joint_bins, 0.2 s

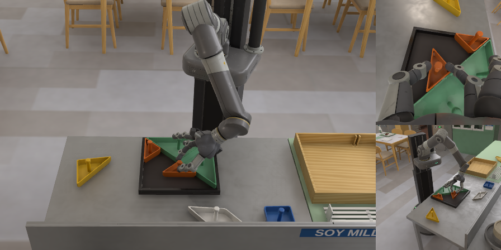R joints -6 52 31 114 122 -84 91, 548 84 72, 31 -64 -70, -87 -48 5, 32, tips 0 -29 176, 30 117 163, 0 27 178, -30 121 160. Torso joints 846. Base. Camera 1762 596 1301, -73 -29 -62, -40 92 3

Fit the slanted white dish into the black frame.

131 118 133 131 135 126 119 70 128 128 128 128 130 126 128 128 128 128 128 128 127 128 128 128
